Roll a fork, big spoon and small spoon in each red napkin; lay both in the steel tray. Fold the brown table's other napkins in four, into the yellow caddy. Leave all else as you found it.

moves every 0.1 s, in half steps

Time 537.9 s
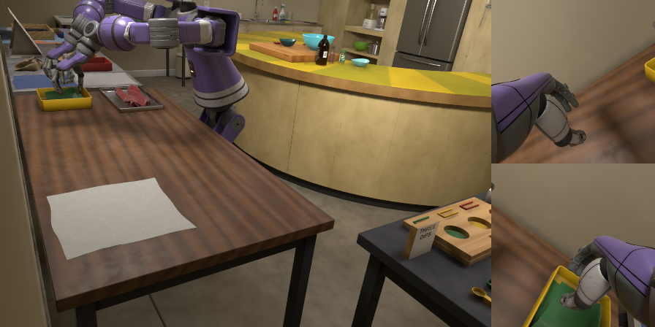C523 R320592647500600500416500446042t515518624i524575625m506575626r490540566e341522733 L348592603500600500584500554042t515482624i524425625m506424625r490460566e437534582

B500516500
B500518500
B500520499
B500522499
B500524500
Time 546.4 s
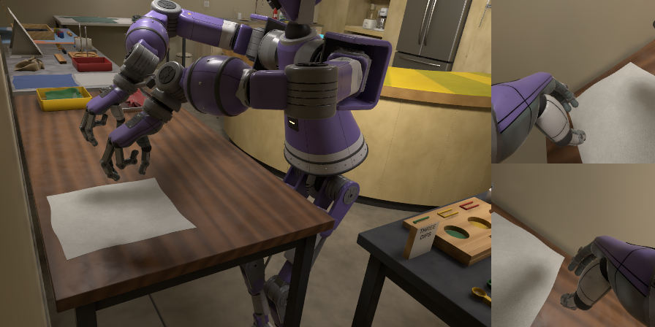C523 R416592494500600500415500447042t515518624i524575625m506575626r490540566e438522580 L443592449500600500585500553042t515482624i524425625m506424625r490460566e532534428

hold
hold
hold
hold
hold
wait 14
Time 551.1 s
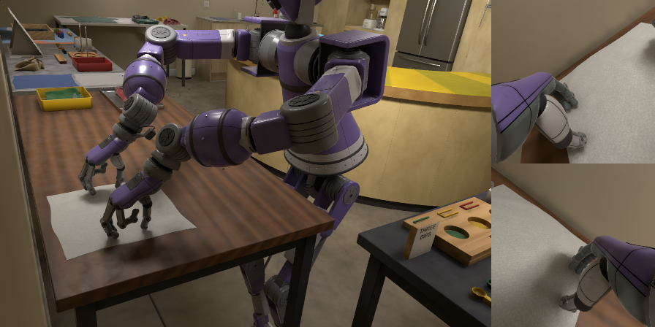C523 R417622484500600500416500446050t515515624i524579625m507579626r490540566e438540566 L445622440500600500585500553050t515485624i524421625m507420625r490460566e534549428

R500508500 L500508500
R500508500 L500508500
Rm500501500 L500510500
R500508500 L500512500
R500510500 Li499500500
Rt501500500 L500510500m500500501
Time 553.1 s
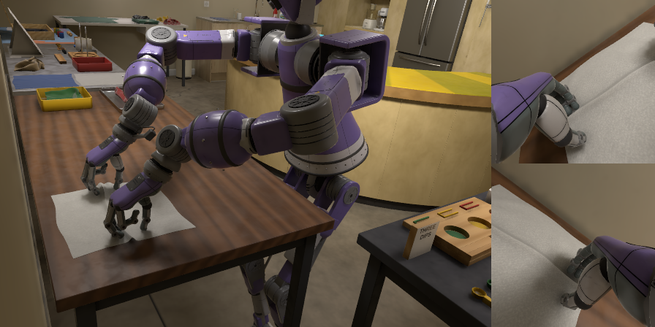C523 R417622484500600500416500446034t514520625i524569626m506569625r490540566e438541566 L445623440500600500585500553037t514483625i524430625m506432625r490460566e533549428

Rt500505500i500495500m500495500 Lt501494500i500504500m500505500
Rt500506500i500494500m500495500 L499510497t501493500i500504500m500505500
Ri500494500m500495500 Li500504500m500505500
Rt501506500i500494500m500495500 Lt501492499i500505500m500505500
Rt501507500i500494500m500495500 Lt501492499i500505500m500505500
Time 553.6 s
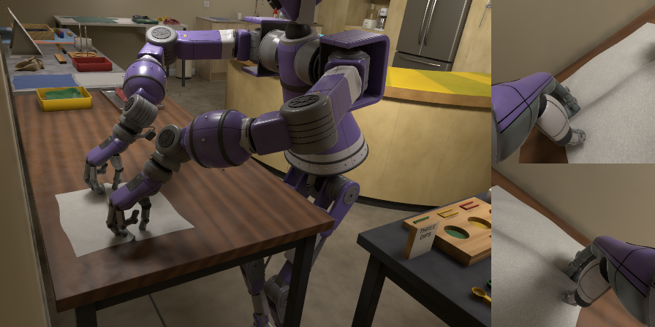C523 R417622484500600500416500446021t514524625i524561626m506561625r490540566e438541566 L445623440500600501585500553026t514479625i524437625m506439625r490460566e533549428

Rt501507500i500494500m500495500 L501508498t501492499i500505500m500505500
Rt500507500i499494500m500495500 Lt500494500i500505500m500505500
Rt500508499i499494499m500495500 L500510500t500496500i500505500m500505500
Rt500508499i500493499m500495500 L500510500t500496500i500505500m500505500
Rt501508499m500495500 Lt500494500i500505500m500505500
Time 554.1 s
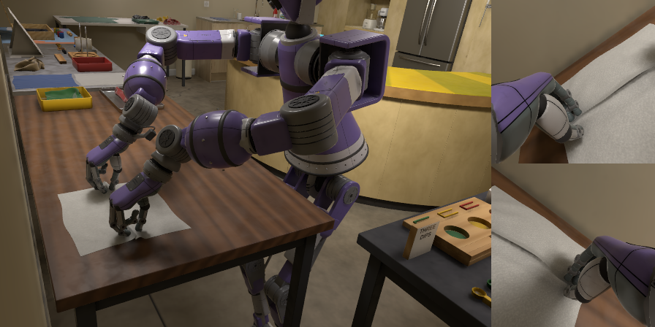C523 R417622484500600500416500446005t515533625i524551625m506554626r490540566e438541566 L445623440500600500585500553012t514473624i524445625m506447625r490460566e533550428

Ri500496500m500495500 Lt501494500i500505500m500505500
Rt500506500i500496499m500494500 Lt501493500i500505500m500505500
Rt500502499i499499499m500498499 Lt501491500i500505500m500504500
Rt500508498i498496499m499496498r500500499 Lt501491499i500505499
Rt501513496i498494498m499494497r500500497 Lt501489499
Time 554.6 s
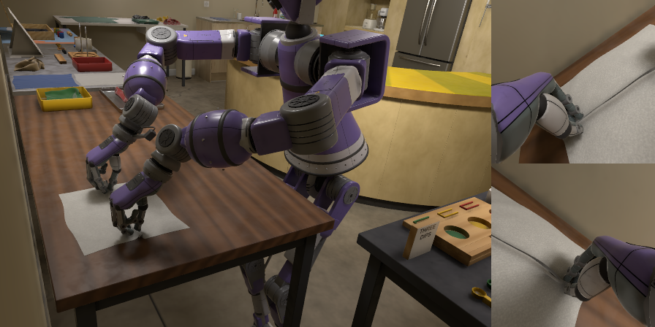C523 R417622484500600500416500446000t515535625i524550625m506551626r490540566e438541566 L445622440500600501585500553002t515469626i524452625m507452626r490460566e533549428

Rt501514496i498493498m499493497 L501510498t501489499
Rr500500497 Lt501493498i499502499m500502499
R499510502r500500497 Lt501488497i498504499m499505498r500500499
Rr500500497 L499510497t501484495i497507497m499507496r500500497
Rr500500497 Lt501483495
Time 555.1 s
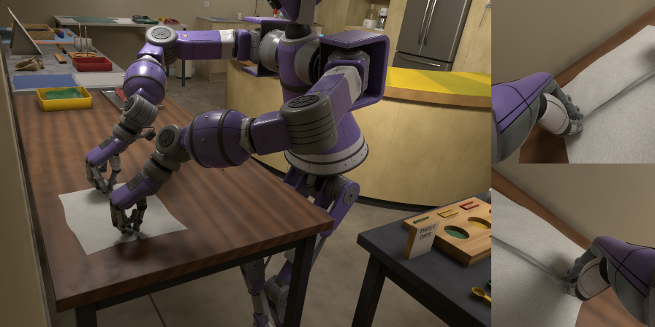C523 R417622484500600500416499446000t515535625i524549625m506550626r490540561e438541566 L445622440500600500585500553000t515467626i524453624m507452626r490460564e533549428

Rr500501497 Lr500500497
Rr500501497 Li498505498r500500497
hold
Rr500501498 Lr500500497
hold
Rr500501499 Lr500499497
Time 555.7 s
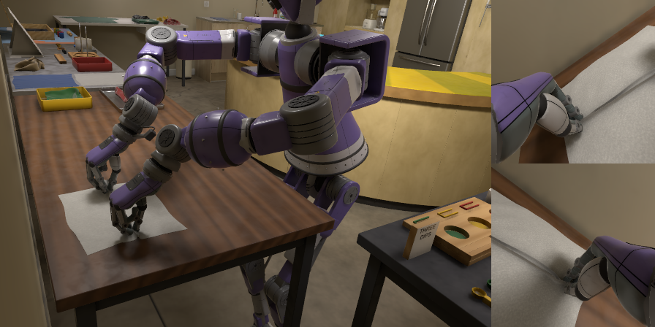C523 R417622484500600499416499446000t515535625i524549625m506550626r490542556e438541566 L445622440500600500585500553000t515467626i523454624m507452626r490460559e533549428

Rr500502499
L502512496r500499498
Lr500499499
L501510498
Lr500499499
Lr499499499
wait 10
L502512496
hold
L501510498
hold
hold
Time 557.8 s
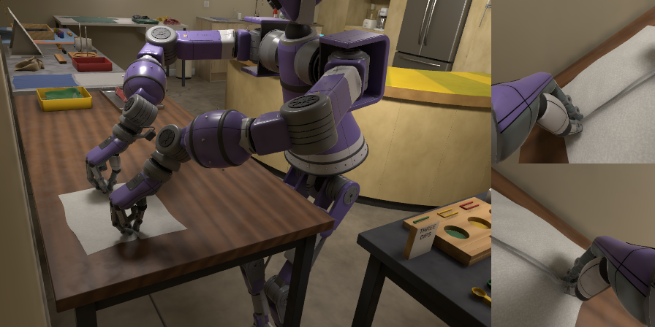C523 R417622484500600499416500446000t515535625i524549625m506550626r490544555e438541566 L445622440500600500585500553000t515467626i523453624m507452626r489457556e533550428

R501506503 L501506498498498499500
R501502503503500499500 L501502498
R499498502 L501498498
R499492502 L501492498
R500486500 L501486498
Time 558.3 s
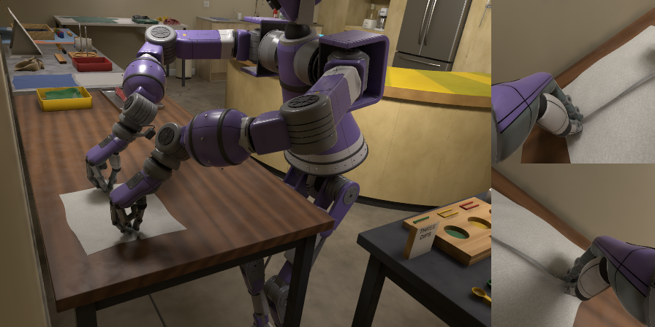C523 R417621484500600501416500446000t515535625i524549625m506550626r490544555e438540566 L445621440500600500584500554000t515467626i523453624m507452626r489457556e533549428

R500482500 L501482498
R500482500 L500482500
R500480500 L500480500
R499478502 L500478500
R499476502 L500476500
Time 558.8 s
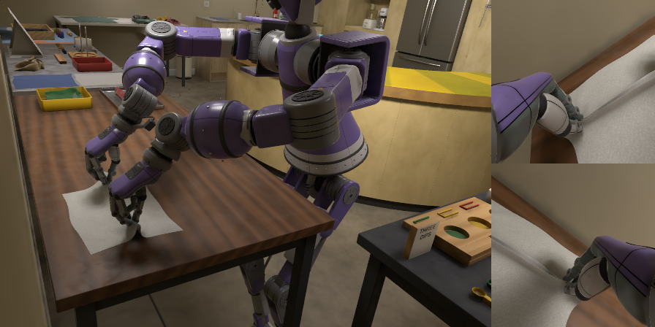C523 R417615484500600500416500446000t515535625i524549625m506550626r490544555e438537567 L445615440500600500584500554000t515467626i523453624m507452626r489457556e534547427

R500478500 L500476500
R500480500e500482500 L500478500
R500486500 L500488500
hold
hold
hold
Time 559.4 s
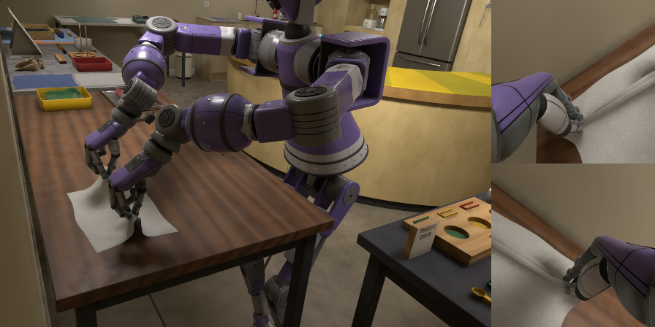C523 R417611484500600501416500446000t515535625i524549625m506550626r490544555e438534568 L445612440500600500584500554000t515467626i523454624m507452626r489457556e535545427

R498492499 L501492498
R498480499 L501480498e501484498
R497470501 L499470497e501478498
R497466501 L498466499
R496464500 L498462499
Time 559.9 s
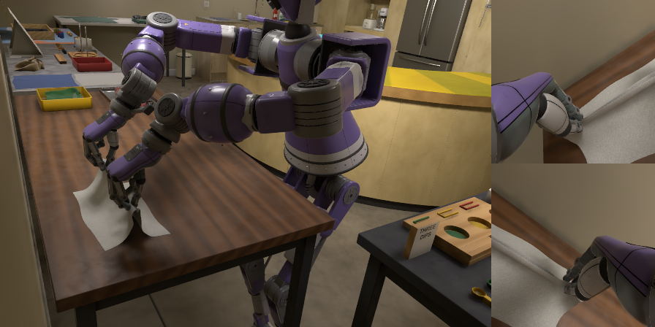C523 R416604484500600500416500446000t515535625i524549625m506550626r490544555e438531569 L445605440500600500584500554000t515467626i523453624m507452626r489457556e535541426

R496462498 L497462496
R496464498499500502500 L497464496499500502500
R496462498 L496462495498500504500
R496462498499500502500 L496462498
R495464497498500504500e503478504 L495464497497500501500
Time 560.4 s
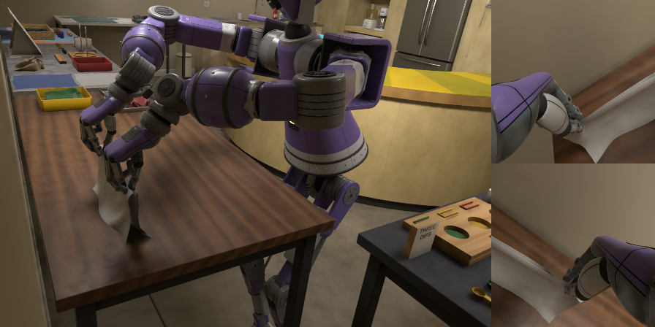C523 R415594483498600499416498446000t515535625i524549625m506550626r490544555e438526570 L444594439498600499584502554000t515467626i523453624m507452626r489457556e536537426

R495472497e503480504 L495472497
R496482498 L496482498499500502500
L499490497
hold
hold
